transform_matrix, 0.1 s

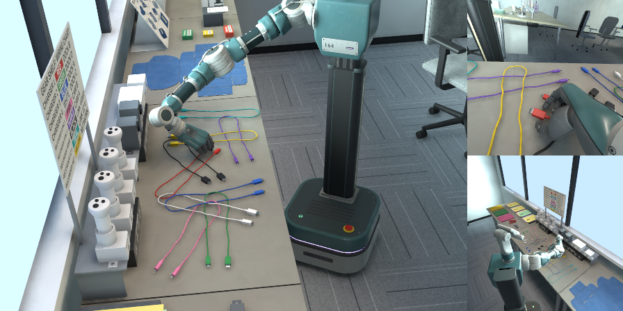R 460 -377 15, -45 -1 -89, -2 100 0, 16, tips 16 25 125, 15 69 125, 6 44 74, -10 40 66, -21 39 60. Base. Camera 1952 517 1168, -73 -38 -57, -43 90 -5
matrix: -0.893 -0.018 -0.449 0.460 -0.016 1.000 -0.009 -0.377 0.449 -0.001 -0.894 0.015; gripper: 0.016; thumb: 0.016 0.025 0.125; index: 0.015 0.069 0.125; middle: 0.006 0.044 0.074; ring: -0.010 0.040 0.066; little: -0.021 0.039 0.060
base: 0.000 0.000 0.000

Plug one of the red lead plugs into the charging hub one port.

matrix: -0.893 -0.018 -0.449 0.460 -0.016 1.000 -0.009 -0.377 0.449 -0.001 -0.893 0.012; thumb: 0.015 0.027 0.125; index: 0.015 0.068 0.126
